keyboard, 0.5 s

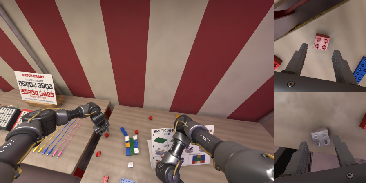R 173 781 24, 0 100 0, 97 -1 26, 46. L -272 753 366, 1 100 0, 76 0 65, 46. Base. Head -6 40. Camera 826, 0 64 76, 100 0 0

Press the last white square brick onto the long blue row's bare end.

R> f23 w1
